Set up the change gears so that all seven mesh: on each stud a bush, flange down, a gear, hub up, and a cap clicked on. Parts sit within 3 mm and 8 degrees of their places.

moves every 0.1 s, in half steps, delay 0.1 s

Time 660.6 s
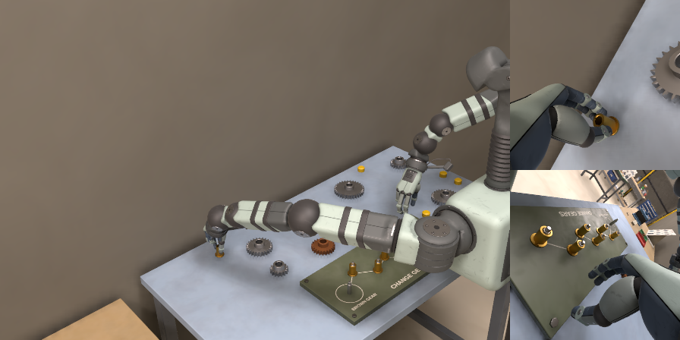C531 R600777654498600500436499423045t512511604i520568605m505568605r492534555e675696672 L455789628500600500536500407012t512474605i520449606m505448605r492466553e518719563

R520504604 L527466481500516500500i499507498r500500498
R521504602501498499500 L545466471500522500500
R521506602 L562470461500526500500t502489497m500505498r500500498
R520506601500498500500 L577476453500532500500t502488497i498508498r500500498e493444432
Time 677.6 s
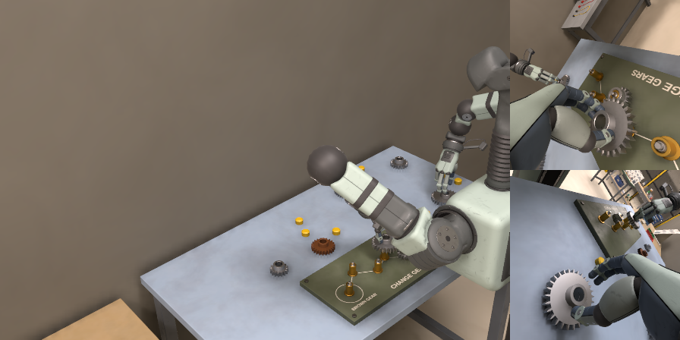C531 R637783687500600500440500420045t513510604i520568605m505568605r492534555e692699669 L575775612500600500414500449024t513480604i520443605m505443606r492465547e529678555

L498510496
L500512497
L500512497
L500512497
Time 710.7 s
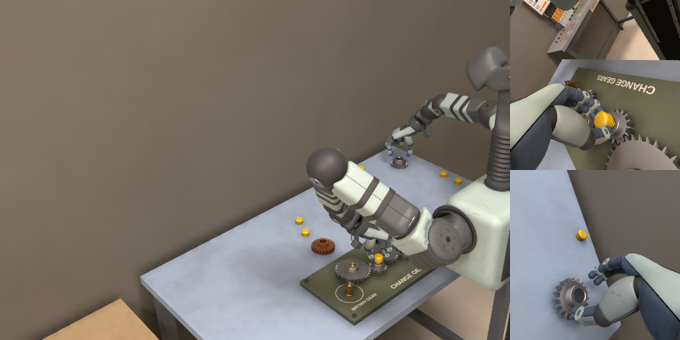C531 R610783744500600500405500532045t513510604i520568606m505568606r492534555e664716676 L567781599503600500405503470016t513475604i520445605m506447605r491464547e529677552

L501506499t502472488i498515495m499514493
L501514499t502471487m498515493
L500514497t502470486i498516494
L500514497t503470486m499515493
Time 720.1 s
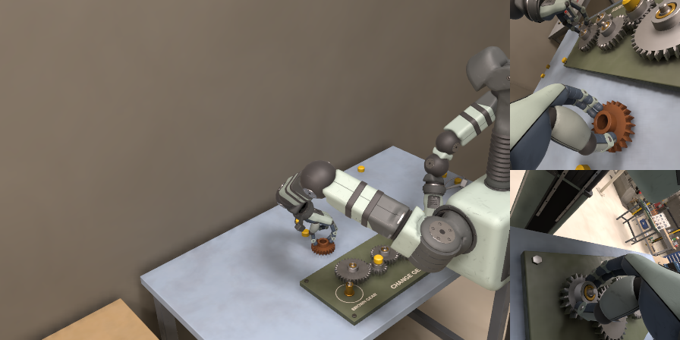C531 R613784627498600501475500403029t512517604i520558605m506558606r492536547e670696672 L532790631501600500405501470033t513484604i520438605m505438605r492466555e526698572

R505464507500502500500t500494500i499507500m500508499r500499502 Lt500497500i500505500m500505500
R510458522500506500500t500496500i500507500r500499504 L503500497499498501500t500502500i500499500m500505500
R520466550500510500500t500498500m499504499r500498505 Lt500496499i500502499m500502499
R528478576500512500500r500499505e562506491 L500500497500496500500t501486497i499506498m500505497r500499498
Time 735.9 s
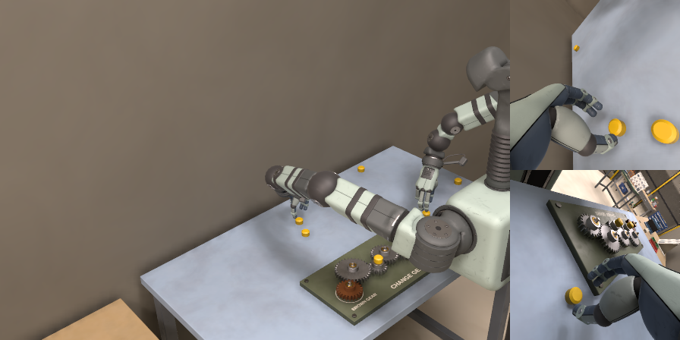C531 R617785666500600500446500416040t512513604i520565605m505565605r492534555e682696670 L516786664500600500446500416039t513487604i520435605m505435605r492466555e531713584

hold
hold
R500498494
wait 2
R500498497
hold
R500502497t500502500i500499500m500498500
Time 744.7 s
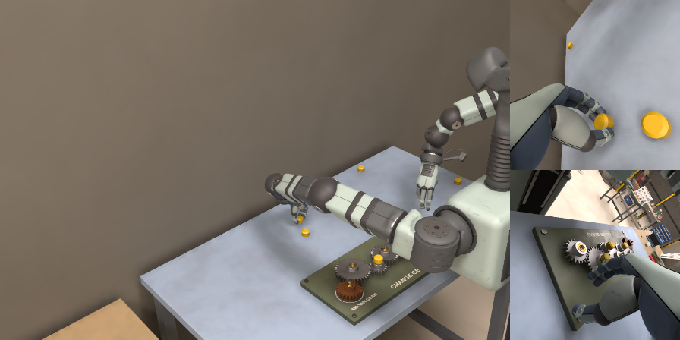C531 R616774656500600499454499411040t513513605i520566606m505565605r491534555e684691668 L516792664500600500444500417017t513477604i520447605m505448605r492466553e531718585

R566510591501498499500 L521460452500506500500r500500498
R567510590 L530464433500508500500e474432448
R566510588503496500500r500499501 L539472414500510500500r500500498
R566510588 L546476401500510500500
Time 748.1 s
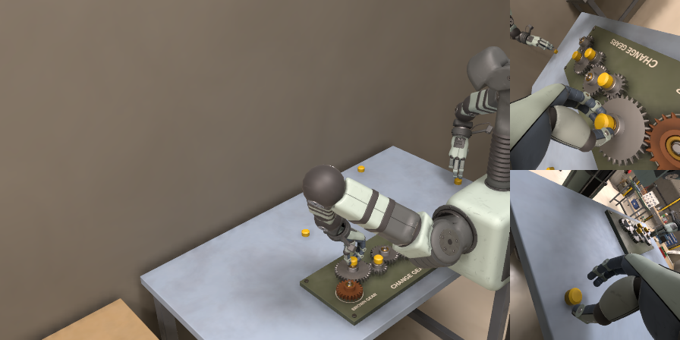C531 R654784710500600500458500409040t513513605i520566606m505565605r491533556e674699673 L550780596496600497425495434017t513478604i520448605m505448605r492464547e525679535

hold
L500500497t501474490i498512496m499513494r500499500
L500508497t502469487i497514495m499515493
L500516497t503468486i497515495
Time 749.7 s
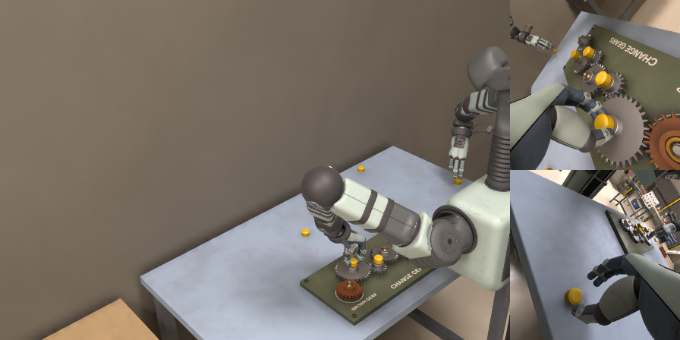C531 R654784710500600500458500409040t513513605i520566606m505565605r491533556e674700673 L550782597496600498425495434016t513478604i520450605m508449605r492464547e524680536

hold
Lt504466485m496518491
hold
hold
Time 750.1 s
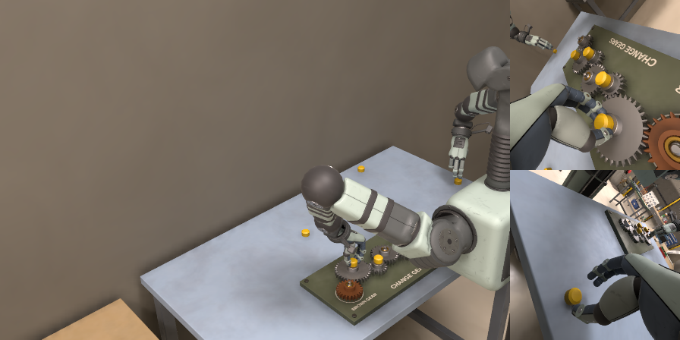C531 R654784710500600500458500409040t513513605i520566606m505565605r491533556e674700673 L550781596496600497425495434015t512477604i520449605m503448605r492464547e525680536

Lt504475490i498511496m503511494
Lt501492498i499505499m503503499
Lt499501500i500501500m502497501
L503498497t499502500i499501500m500497501
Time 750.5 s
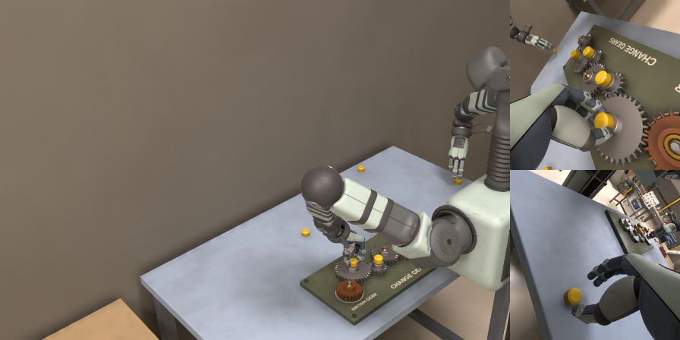C531 R654784710500600500458500409040t513513605i520566606m505565605r491533556e674700673 L549781596496600497425495434015t513477604i521447606m502451605r492464547e525680536

Li499500499m500497500
Lt499500500m500498500
Lt499502499i500498499m500496499
Lt500505500i500492500m501491500r500501502
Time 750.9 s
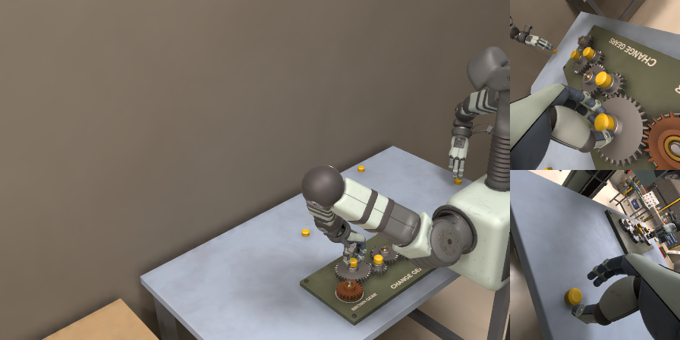C531 R654784710500600500458500409040t513513605i520566606m505565605r491533556e674700673 L550781596496600497425495434020t512480604i521446605m502447606r492464547e525680536

Li499491500m502492500r500502505
Lt501502500i499494500m503495500r500502506
Lt501499500r500502506
Li500501500r500501504
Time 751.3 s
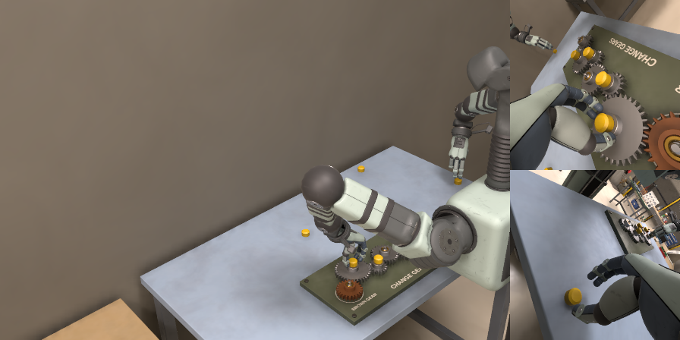C531 R654784710500600500458500409040t513513605i520566606m505565605r491533556e674700673 L550781596496600497425495434032t512484604i520438605m504439605r492466552e525680536

L500500497r500500503
hold
L500498497
L500494497504500496500
L498492496505500491500
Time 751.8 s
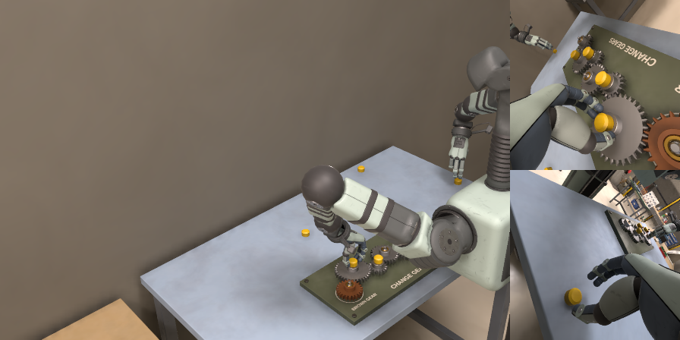C531 R654784710500600500458500409040t513513605i520566606m505565605r491533556e674700673 L550781596496600497425495434030t513482604i520439605m505439605r492466555e525680536

L497494495504500493500
L497498497503500497500
hold
hold
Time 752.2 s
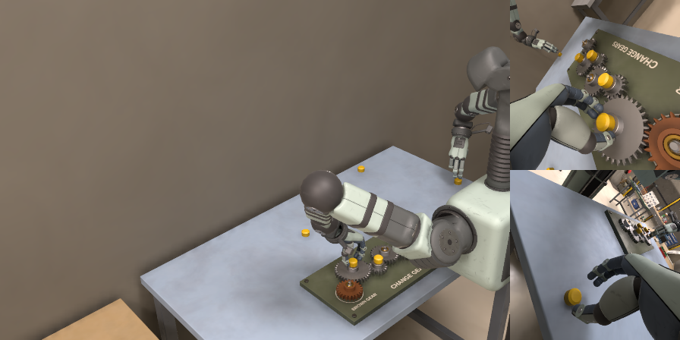C531 R654784710500600500458500409040t513513605i520566606m505565605r491533556e674700673 L549780596500600500425500434030t513482604i520439605m505439605r492466555e524681533

hold
hold
Lt500497500i500503500m500503500
L501498496500498500500t500496500i500504500m500505500
Li500504500
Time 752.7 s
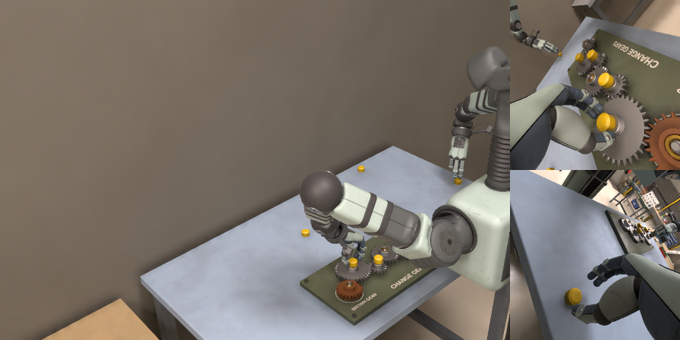C531 R654784710500600500458500409040t513513605i520566606m505565605r491533556e674700673 L549780596500600500425500434029t513482604i520440605m505440605r492466555e524681533

L500500497500500500500t500496500i500504500m500505500
Lt500497500i500504500m500505500
Lt500497500i500504500m500503500
Lt500496499i499502499m500502499
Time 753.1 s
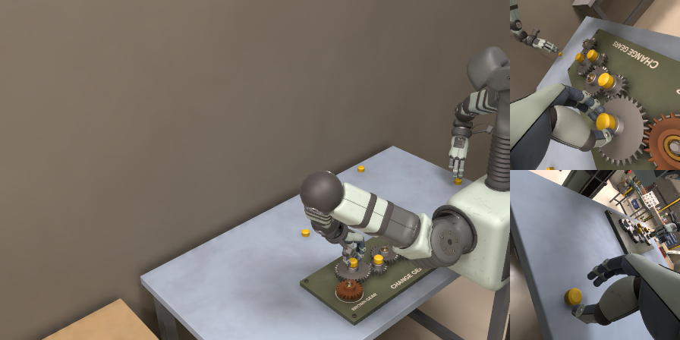C531 R654784710500600500458500409040t513513605i520566606m505565605r491533556e674700673 L549780596500600500425500434020t513478604i520444605m505445606r492466555e524681533

Lt501487496i499505498m500505497r500500498
Lt502479493i498509497m500509496
Lt502479493i499510497m500510496r500500497
L501498499500502500500i499511497m500511496
Lr500500498
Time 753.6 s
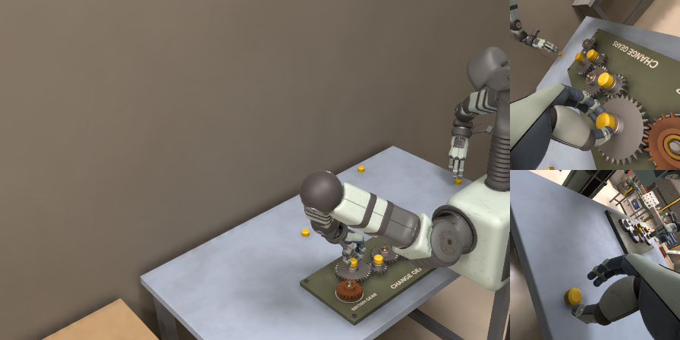C531 R654784710500600500458500409040t513513605i520566606m505565605r491533556e674700673 L549780596500600500425500434017t513476604i520445605m505446605r492466553e524681533

Li498511497r500500498
Lt501479493r500500498
L500496497
L500492497r500500498
L500490497
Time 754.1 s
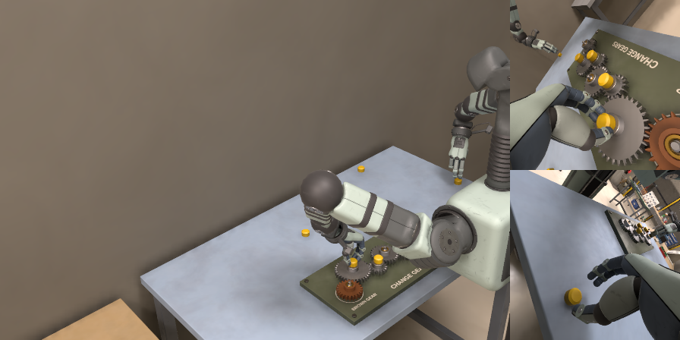C531 R654784710500600500458500409040t513513605i520566606m505565605r491533556e674700673 L549780596500600500425500434017t513476604i520445605m505446605r492466550e524681533

L501488499
L503492497t501487496r500499498
Lt500495499i499506499m499507497r500499499
Lt500499500i500503499m500505497r500499500
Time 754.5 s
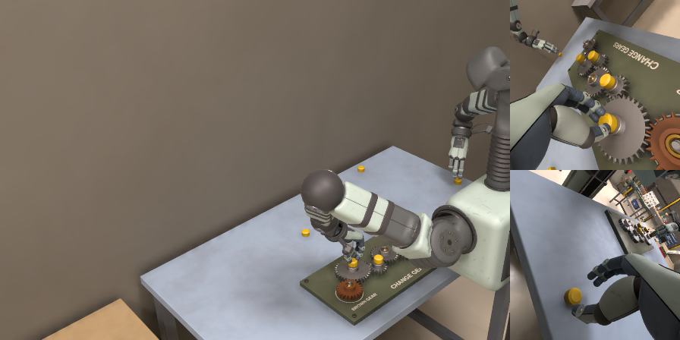C531 R654784710500600500458500409040t513513605i520566606m505565605r491533556e674700673 L549779596500600499425500434011t513471603i520447605m505446606r492466549e525680532

Lt500499500i500502500m500506498r500500502
Lt501500500m500501500r500500503
L497502497493500496500t500498499i500501500m500502500
L496504499487500494500t500496499i500502500m500502500
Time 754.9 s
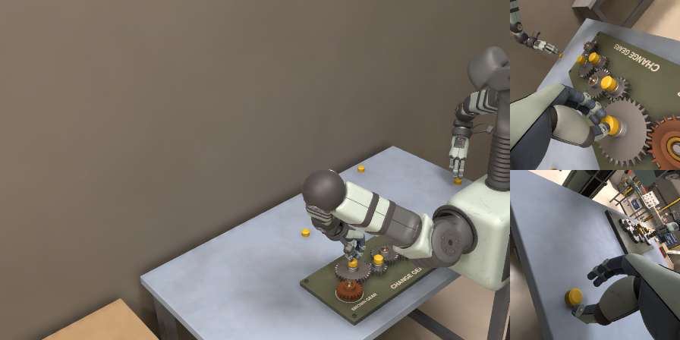C531 R654784710500600500458500409040t513513605i520566606m505565605r491533556e674700673 L550778596500600500425500434005t513469603i519450604m505452604r492465550e525680532

L496510499490498496500t500496499i500503500
L497514497t500495499i500503500m500503500
L497514495t500495499i500503499m500503500r500500499
Lt500499500i500501500m500501501
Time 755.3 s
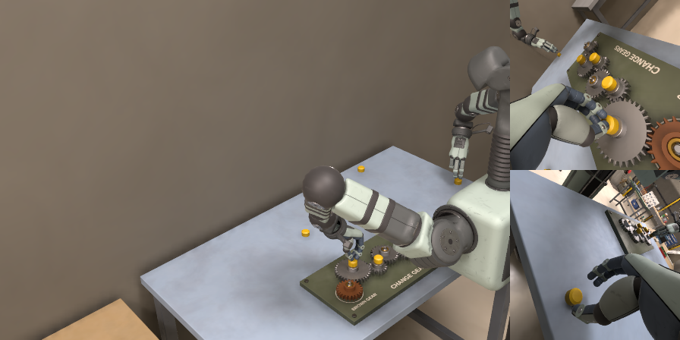C531 R654784710500600500458500409040t513513605i520566606m505565605r491533556e674700673 L549778597503600494425499434001t514467602i519453605m505454603r492465551e525680535

L497516495497500500500m500500501r500501500
hold
hold
L498506493501500501500t499500500i500500499r500500501
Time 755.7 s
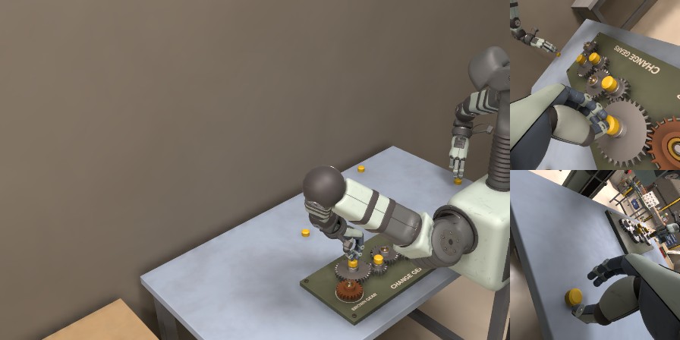C531 R654784710500600500458500409040t513513605i520566606m505565605r491533556e674700673 L549778597503600494425498434000t514467602i520453605m505455603r492466551e525679535

L500496492506500503500t499504501i500496500m500495501r500500502
L501494493509500502500t499511502i501490501m500488502r500500503
L501492493509500502500t499516502i500486501m500484502r500500504
L501494496506500503500t500514501m500487501
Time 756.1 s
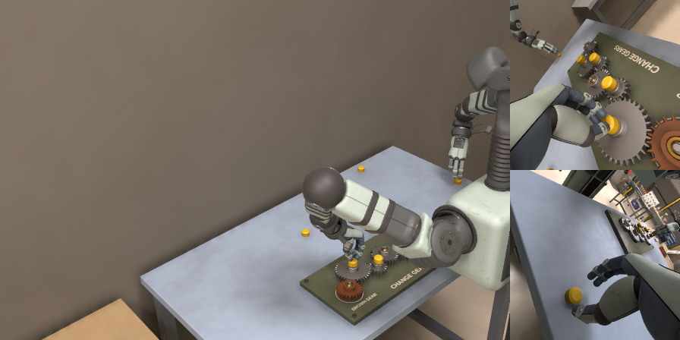C531 R654785710500600500458500409040t513513605i520566606m505565605r491533556e674700673 L549778596502600497425499434007t513470603i520449605m505450604r492466553e525679533

L503498497i500493500
L501504499i500497500
L499508499
L499512499
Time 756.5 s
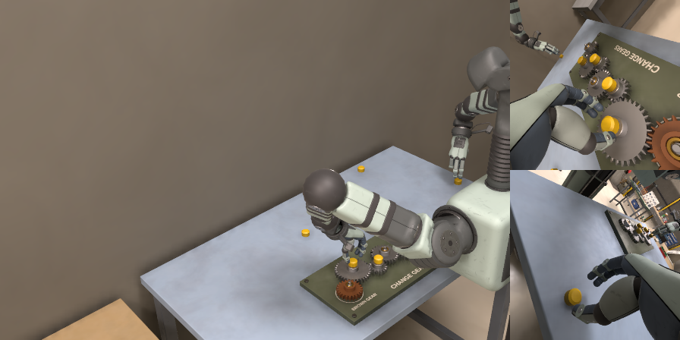C531 R654784710500600500458500409040t513513605i520566606m505565605r491533556e674700673 L550777596500600500425500434033t513483604i520438605m505438605r492466555e525679531

L500514497
L503514497
L501510499
hold
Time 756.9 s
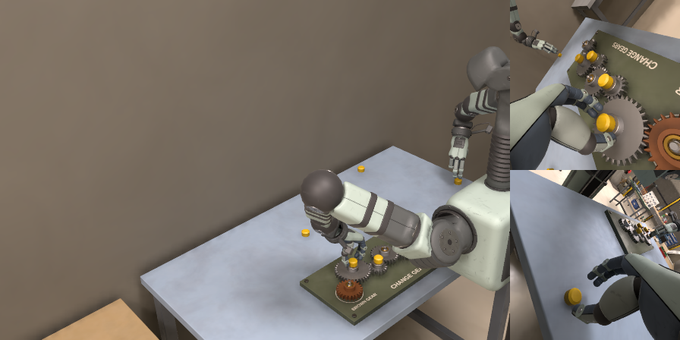C531 R654784710500600500458500409040t513513605i520566606m505565605r491533556e674700673 L549780596500600500425500434034t513484604i520437605m505437605r492466555e524681533

hold
L500500497
hold
Lt500498500i500502500m500502500
L500500497501498501500t500495500i500505500m500505500
hold
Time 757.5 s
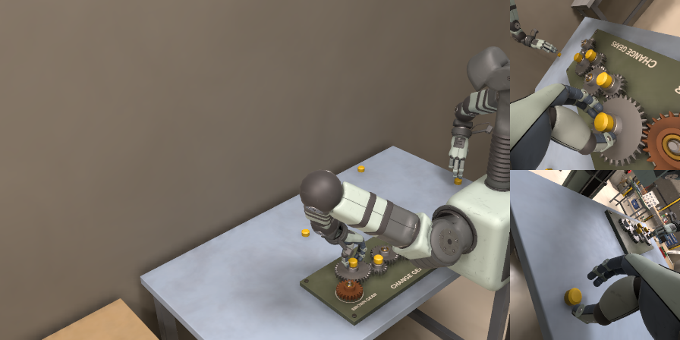C531 R654784710500600500458500409040t513513605i520566606m505565605r491533556e674700673 L549781596500600500425500434032t513483604i520438605m505438605r492466555e524681534

Lt500496500i500505500m500505500
L500500497t500496500i500505500m500505500
Li500505500m500505500
Lt500496500i500503500m500501500
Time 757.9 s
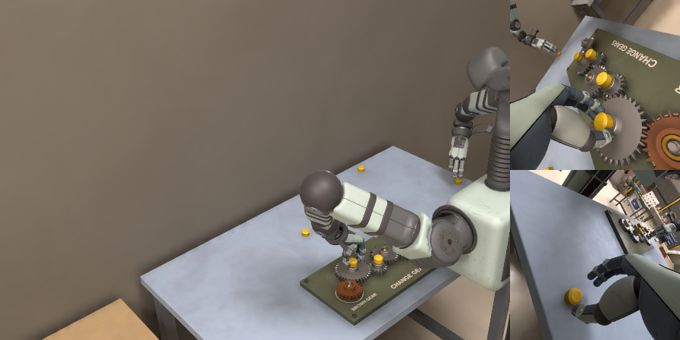C531 R654784710500600500458500409040t513513605i520566606m505565605r491533556e674700673 L549781596500600500425500434021t513478604i520444606m505444606r492466555e524681533

Lt500499500m500501500
Lt500491498i499505499m500505498r500500499
Lt501483495i498509497m500509496r500500497
Lt502479492i498512496m499512495
hold
Lt502479492i499512496m499512495r500500498
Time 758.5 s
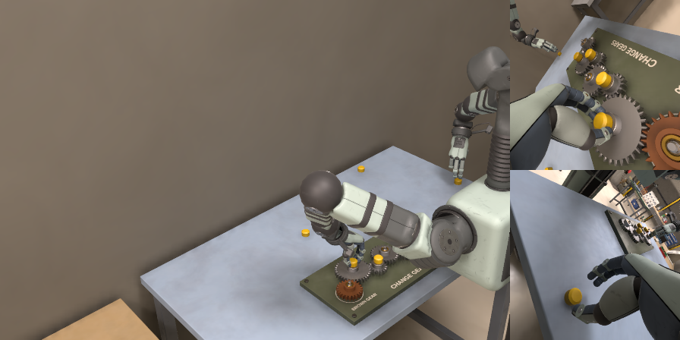C531 R654784710500600500458500409040t513513605i520566606m505565605r491533556e674700673 L549782596500600500425500434016t513475604i520446605m505445605r492466553e524681533

Lt502480493r500500498
Li498512496r500500498
Lr500500498
L500496497
Lr500500498
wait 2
Lr500499499
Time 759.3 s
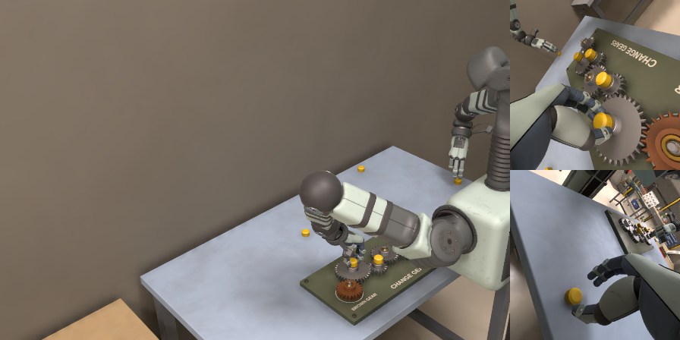C531 R654784710500600500458500409040t513513605i520566606m505565605r491533556e674700673 L549781596500600500425500434016t513475604i520447605m505446605r492465548e524681533

L499494499
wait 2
R500516497t500502500i500497500m500498500 L500496497t502484495i499509497m500509497r500499499
R500534497t500505500i500494500m500495500 Lt500495499i499503499m500503499r500500499
R501536499t500505500 Lt500501500i500499500m500500499r500501500
R501526499t500505500i500493500m500495500 L501494499m500499500r500501501
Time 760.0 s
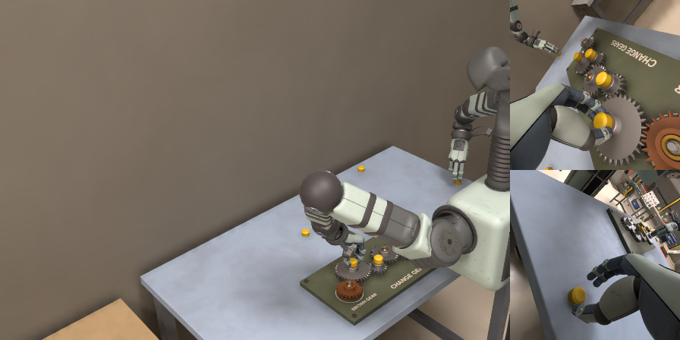C531 R654788710501600500458500409036t513514605i520563606m505563605r491533556e674702674 L549781596500600500425500434017t513476604i520446605m505445605r492464547e524681533

R501516496t500505500i500493500m500495500 L500488497t500501500
Rt500505500i500493500m500495500 L499480499500502500500i500499500m500499500
R500500497t500505500i500493500m500495500 L492478512t500502500i500498500m500497500
R500498497500498500500t500505500i500493500m500495500 L483482531500502500500t500506500i499493500m500494500r500500502
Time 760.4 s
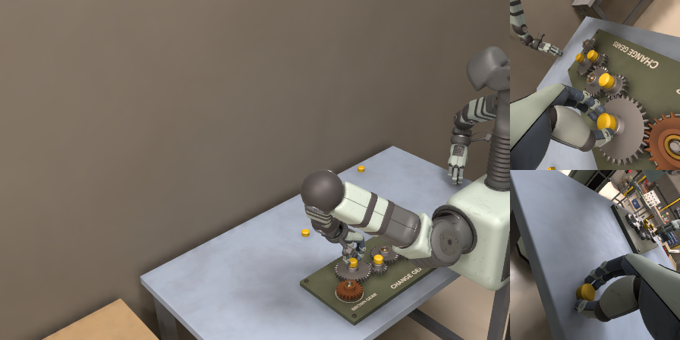C531 R654792710500600500458500409023t513520605i520555606m505557605r491533556e674705674 L549779596500600500425500434021t513478604i520444606m505444605r492465548e524680532

R499500499500496500500t500500499i500498499m500495500 L473492551499504499500t500509500i500491500m500492500r500501504
R500500500t500503499i499496498m500499499 L464500567500506500500t500507500r500501505
R501500499500498500500t501512497i498493498m500497498r500501499 L456506579500506500500r500501505
R503496497500498500500t502521494i498489497m500494497r500500497 L454506588501506499500i500499500m501498500
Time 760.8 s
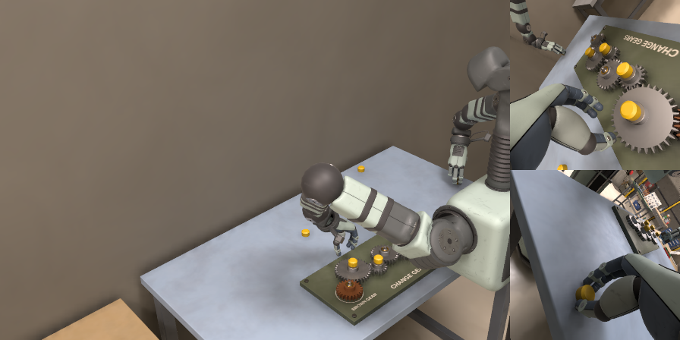C531 R654792710500600500460500409020t513520605i520552606m505553606r491533556e673705675 L543777606500600500423500436036t512485604i520436606m505436605r492466552e525680540

R501488496t503526491i498487496m500491496 L453508589500506500500r500500502
R500480494t502524492i498487495m500490496r500500498 L453510589501508501500
R495470488r500500498 L453512589501506501500
R490462478500498500500i497487495r500500498 L454512585501506499500
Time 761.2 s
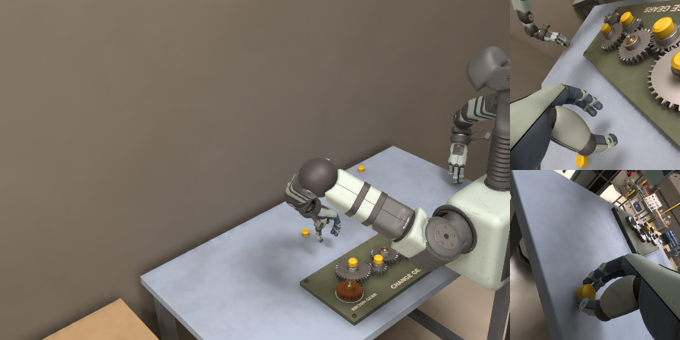C531 R654791710500600500460500408017t513523604i521551606m505554605r491534553e673704674 L533779625500600499420500440039t512486604i520435606m506435605r492466555e524687557

R479460460t503523492r500500498 L457512575501506499500
R470466441 L461512564501504501500
R462472423r500500498e501440474 L469512553501504501500
R457478410e497442473 L477512541
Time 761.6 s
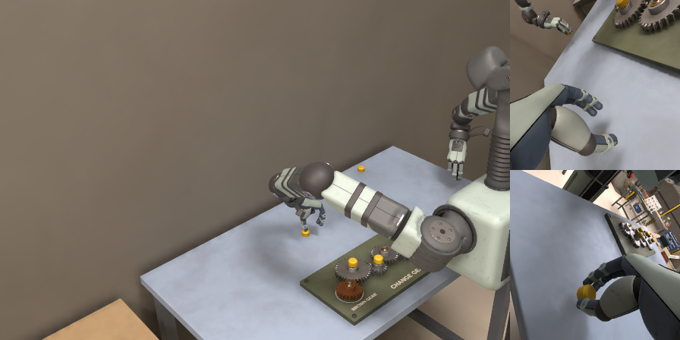C531 R650784703500600500461500408017t512523604i520551606m505554605r491534551e675693671 L524782642501600499417500444039t512486604i520435606m506435605r492466555e525699571

R454482405499498501500 L484514526501502501500
R451486402r500501498 L491512513
R451488399 L496508504
R451488399
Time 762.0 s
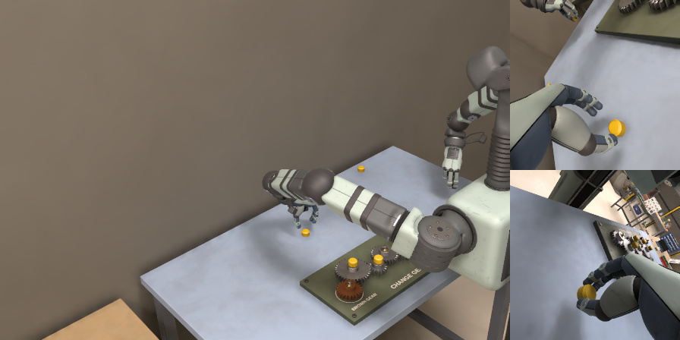C531 R641780684500600500462500407017t512523604i520551606m505553605r491534549e675682665 L520785648500600500416500445039t512486604i520435606m506435605r492466555e527707578

R452488401
R451488402500498500500t504523492r500501499
R451490402e492488491
R451490402
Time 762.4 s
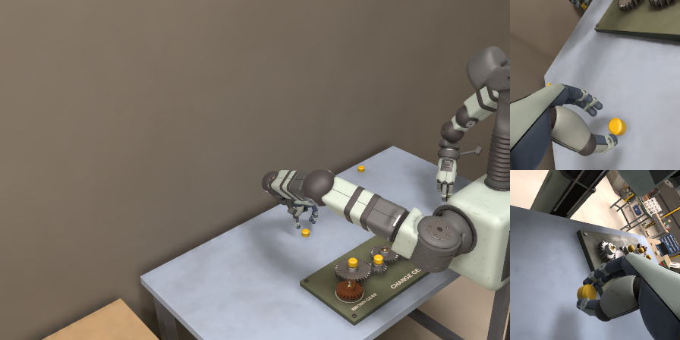C531 R631778663500600500463500407017t512523604i520551606m505553605r491535548e674676661 L520786649500600500416500445039t512486604i520435606m506435605r492466555e527708578

R452490404499498501500
R455490406
R458492414
R463494424
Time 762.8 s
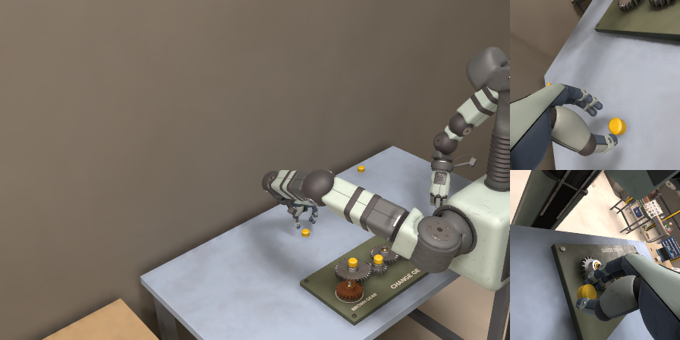C531 R621777643500600500464500407017t513523604i520551606m505553605r491536547e671674659 L520786649500600500416500445039t512486604i520435606m506435605r492466555e527708578

R470498438
R477500450
R485502465
R490504478
